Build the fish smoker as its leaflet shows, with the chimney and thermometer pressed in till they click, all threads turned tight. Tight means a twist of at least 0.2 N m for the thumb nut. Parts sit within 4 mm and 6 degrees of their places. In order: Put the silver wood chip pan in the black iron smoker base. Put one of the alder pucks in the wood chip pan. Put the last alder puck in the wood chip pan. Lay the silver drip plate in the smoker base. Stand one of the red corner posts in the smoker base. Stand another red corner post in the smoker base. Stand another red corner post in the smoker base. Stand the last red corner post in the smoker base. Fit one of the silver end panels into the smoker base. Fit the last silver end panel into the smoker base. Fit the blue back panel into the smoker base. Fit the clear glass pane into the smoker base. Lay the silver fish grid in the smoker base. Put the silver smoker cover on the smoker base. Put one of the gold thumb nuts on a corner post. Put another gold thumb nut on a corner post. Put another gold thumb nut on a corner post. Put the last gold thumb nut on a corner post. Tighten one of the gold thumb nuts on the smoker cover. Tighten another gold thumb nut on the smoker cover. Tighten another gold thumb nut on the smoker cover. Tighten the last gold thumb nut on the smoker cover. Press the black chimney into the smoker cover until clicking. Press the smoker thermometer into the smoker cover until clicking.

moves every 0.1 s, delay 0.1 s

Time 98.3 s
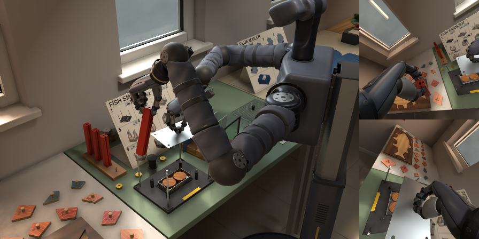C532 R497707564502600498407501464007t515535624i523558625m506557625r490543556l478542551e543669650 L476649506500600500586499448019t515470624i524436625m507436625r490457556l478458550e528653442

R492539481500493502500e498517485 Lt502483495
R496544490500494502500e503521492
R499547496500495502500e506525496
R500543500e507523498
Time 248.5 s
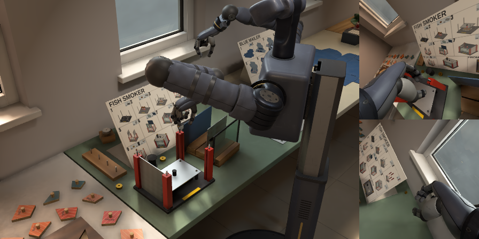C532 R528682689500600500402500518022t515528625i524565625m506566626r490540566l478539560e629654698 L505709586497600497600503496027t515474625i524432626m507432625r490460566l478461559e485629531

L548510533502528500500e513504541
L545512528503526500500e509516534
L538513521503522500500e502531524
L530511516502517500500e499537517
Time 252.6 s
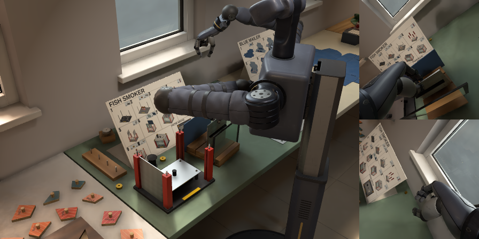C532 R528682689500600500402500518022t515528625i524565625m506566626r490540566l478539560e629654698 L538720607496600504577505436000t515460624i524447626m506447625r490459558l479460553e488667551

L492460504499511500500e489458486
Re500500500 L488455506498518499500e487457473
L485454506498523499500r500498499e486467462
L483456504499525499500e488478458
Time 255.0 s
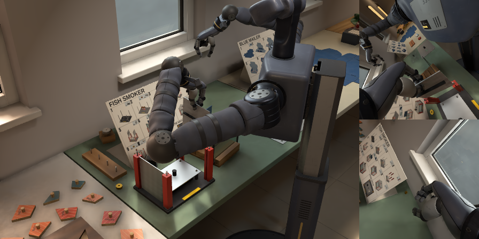C532 R528682689500600500402500518022t515528625i524565625m506566626r490540566l478539560e629653698 L514685571499600507428504431000t515460624i524448626m506447625r490457556l478459551e487666481

hold
hold
hold
hold
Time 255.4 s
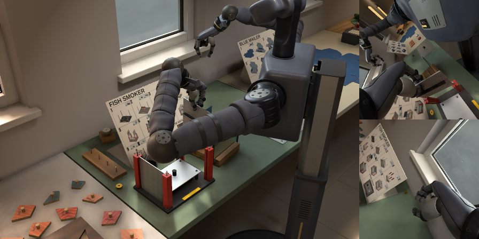C532 R528682689500600500402500518022t515528625i524565625m506566626r490540566l478539560e629653698 L514685572499600507428504431000t515460624i524448626m506447625r490457556l478459551e487665480

hold
L500500501
L500502502
L500503503
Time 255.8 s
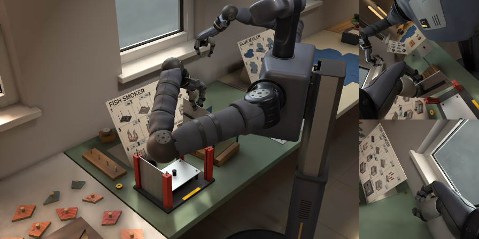C532 R528682689500600500402500518022t515528625i524565625m506566626r490540566l478539560e629653698 L514686572498600507428504431000t515460624i524448626m506447625r490457556l478459551e487665480

L500504503
L500504503
L500503502
L500502501
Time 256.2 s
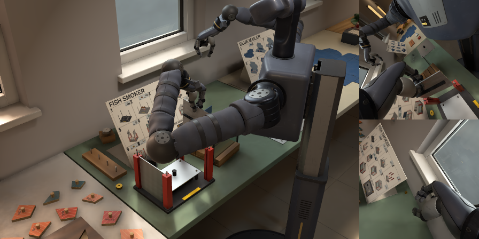C532 R528682689500600500402500518022t515528625i524565625m506566626r490540566l478539560e629653698 L514688573499600507428504431000t515460624i524448626m506447625r490457556l478459551e487666481

L501502500
L501502499
L500501498500499500500
L500500497501498500500
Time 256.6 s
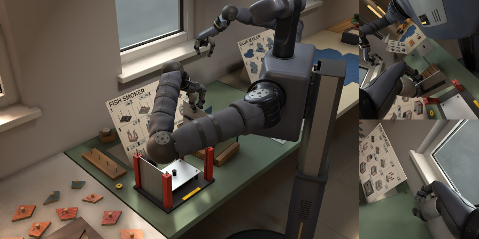C532 R528682689500600500402500518022t515528625i524565625m506566626r490540566l478539560e629653698 L514689573498600507428504431000t515460624i524448626m506446625r490457556l478459551e487667481

L501500496501498501500
L501501496501498501500
L501501496501498500500
L500499500500500500500
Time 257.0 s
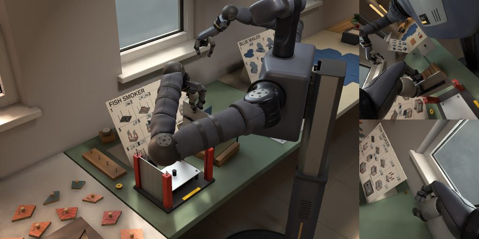C532 R528682689500600500402500518022t515528625i524565625m506566626r490540566l478539560e629653698 L514689572497600509430504429000t514460624i524448625m506446625r490457556l478459551e488667479

L500500501500500500500
hold
hold
hold
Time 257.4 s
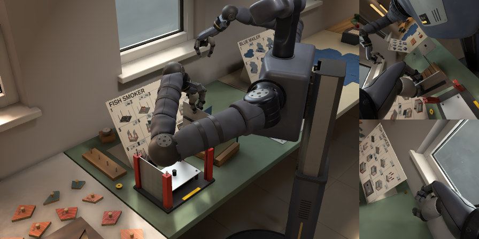C532 R528682689500600500402500518022t515528625i524565625m506566626r490540566l478539560e629653698 L514689572497600509430505428000t514460624i524448625m506446625r490457556l478459551e488667479

hold
L500497499502498501500
L500494498504496502500
L500494497505496502500
L500496497505497502500
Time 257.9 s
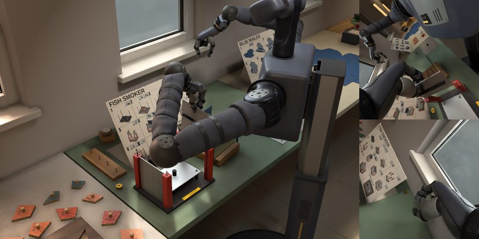C532 R528682689500600500402500518022t515528625i524565625m506566626r490540566l478539560e629653698 L514687572495599512433506426000t514460624i524448625m506446625r490457556l478459551e489666477

hold
L500499500501500501500
hold
hold
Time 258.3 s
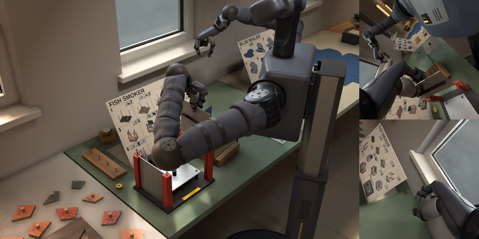C532 R528682689500600500402500518022t515528625i524565625m506566626r490540566l478539560e629653698 L514687571493598516434508425000t514460624i524448625m506446625r490457556l478459551e491666474

hold
hold
hold
hold
hold
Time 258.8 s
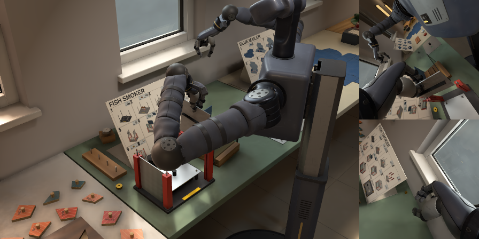C532 R528682689500600500402500518022t515528625i524565625m506566626r490540566l478539560e629653698 L514687571493598516434508425000t514460624i524448625m506446625r490457556l478459551e491666474

L502499499
L503499497
L502501497t504484494
L501504499
L500505500
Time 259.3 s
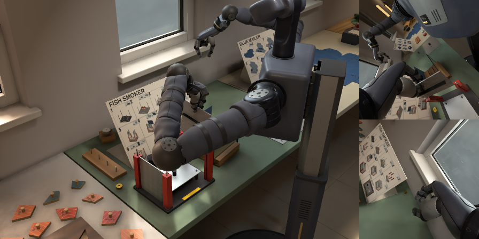C532 R528682689500600500402500518022t515528625i524565625m506566626r490540566l478539560e629653698 L514687571493598516434508425000t515460624i524448625m506446625r490457556l478459551e491666473

L500504500
L500502500
L500501500499500499500
hold
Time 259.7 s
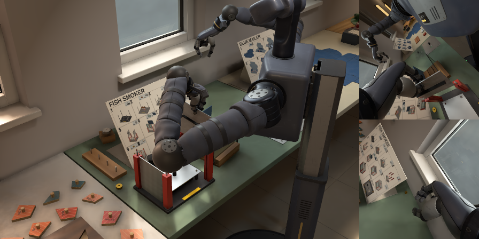C532 R528682689500600500402500518022t515528625i524565625m506566626r490540566l478539560e629653698 L514689571493598516434508425000t515460624i524448625m506446625r490457556l478459551e491667473

L500500500499500499500
hold
L500499500499500500500
hold
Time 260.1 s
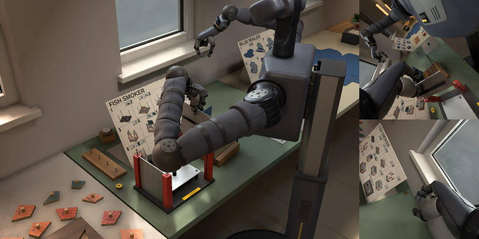C532 R528682689500600500402500518022t515528625i524565625m506566626r490540566l478539560e629653698 L514689571495599514434507425000t515460624i524448625m506446625r490457556l478459551e491668473

hold
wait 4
L500500500500501499500
L500501500
L500501501499501499500
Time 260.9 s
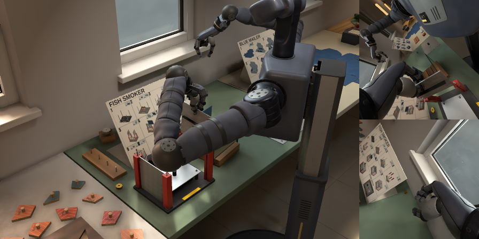C532 R528682689500600500402500518022t515528625i524565625m506566626r490540566l478539560e629653697 L514689571495599514434507425000t515460624i524448625m506446625r490457556l478459551e491668474

L500501501
L500503501
L500504501499500499500
L499504501
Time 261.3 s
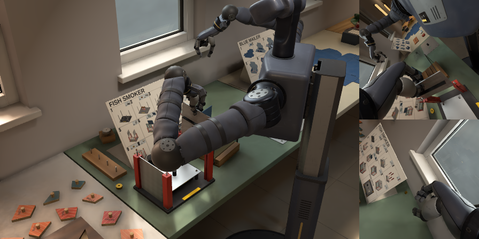C532 R528682689500600500402500518022t515528625i524565625m506566626r490540566l478539560e629653698 L514690571496599513433507426000t515460624i524448625m506446625r490457556l478459551e490668474

L498504501499500499500
L498503502498500499500
L498502502498500499500
L498501502499501499500
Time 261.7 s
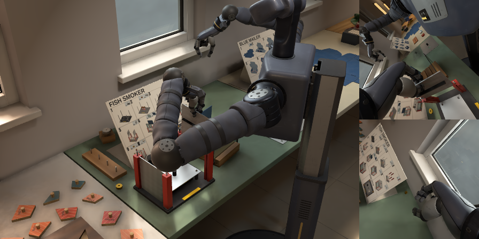C532 R528682689500600500402500518022t515528625i524565625m506566626r490540566l478539560e629653698 L513692572498599511433507426000t515460624i524448625m506446625r490457556l478459551e490669476

L498501502
L499500501
hold
hold
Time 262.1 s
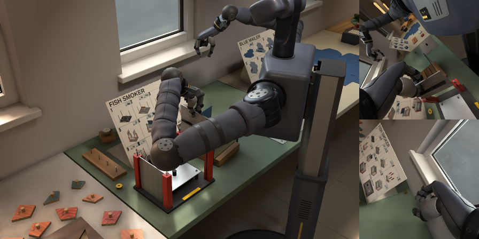C532 R528682689500600500402500518022t515528625i524565625m506566626r490540566l478539560e629653698 L513693572499600510433507426000t515460624i524448625m506446625r490457556l478459551e489670477

hold
hold
L499507500499500499500
L499515501498500498500
L500521501
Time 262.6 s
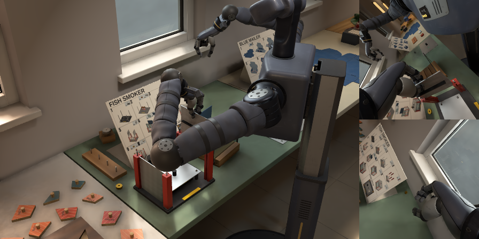C532 R528682689500600500402500518022t515528625i524565625m506566626r490540566l478539560e629653698 L512695573500600509433507426000t515460624i524448625m506446625r490457556l478459551e489670477

L500525501
L500531500
L500536500e506512495
L500538500
